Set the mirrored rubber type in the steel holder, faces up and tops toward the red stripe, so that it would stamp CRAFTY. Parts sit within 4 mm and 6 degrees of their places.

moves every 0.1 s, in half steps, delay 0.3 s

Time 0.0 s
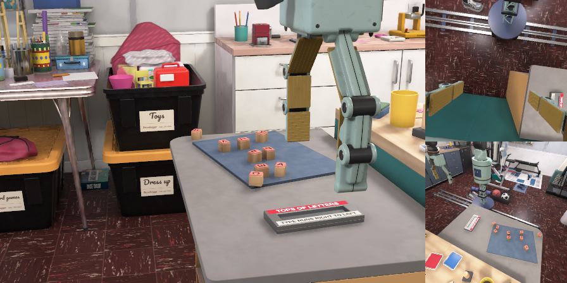C517 R535555410500600500483500599176e481365405

hold
B500502500
B500509500
B500518500
B500528500
B500537500
B500545499
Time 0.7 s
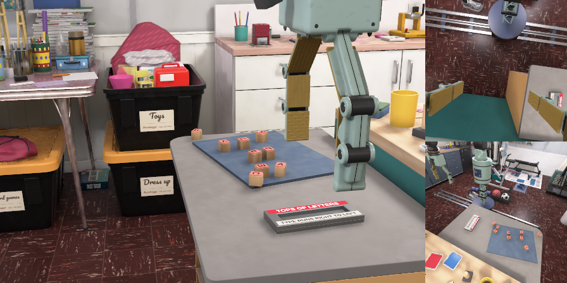C517 R535555412500600500483500599176e481365406

B500551499
B500557499
B500562500
B500565500
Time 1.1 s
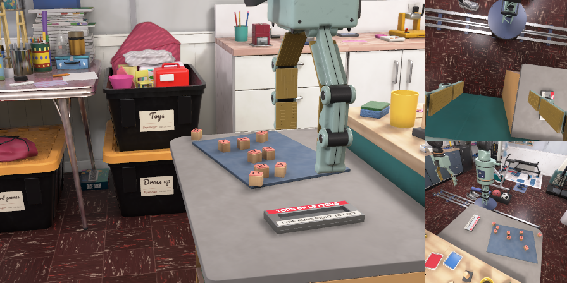C517 R532555425500600500483500599176e479366419

B499567500
B499568499
B500569499
B500567499
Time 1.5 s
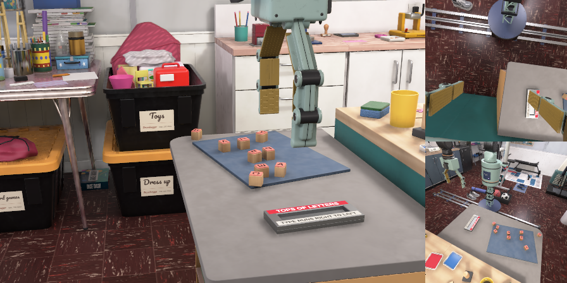C517 R528555453500600500483500599176e475366444

B500564500
B500559500
B500553500
B499547499
